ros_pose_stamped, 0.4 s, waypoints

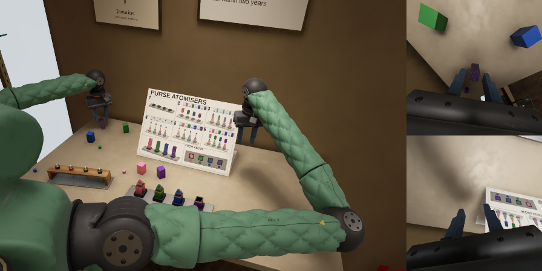R 529 -665 1032, 0 0 -100, 0 100 0, 40. L 949 -61 908, 0 0 -100, -38 93 0, 37. Base. Camera -342 -317 1638, 82 -17 -54, -16 -99 6
right_pose: {position: {x: 0.5289, y: -0.6645, z: 1.0324}, orientation: {x: 0.000, y: 1.000, z: 0.001, w: 0.001}}
right_gripper: {position: 0.0402}
left_pose: {position: {x: 0.9487, y: -0.0607, z: 0.9076}, orientation: {x: 0.193, y: -0.981, z: 0.001, w: 0.002}}
left_gripper: {position: 0.0365}
base: {forward: 0.0000, left: 0.0000, turn_left: 0.000}

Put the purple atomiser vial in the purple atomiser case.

right_pose: {position: {x: 0.5286, y: -0.6645, z: 1.0325}, orientation: {x: 0.003, y: 1.000, z: 0.000, w: -0.002}}
left_pose: {position: {x: 0.9487, y: -0.0606, z: 0.9076}, orientation: {x: 0.189, y: -0.982, z: -0.003, w: -0.001}}
left_gripper: {position: 0.0085}
base: {forward: 0.0000, left: -0.0005, turn_left: 0.000}
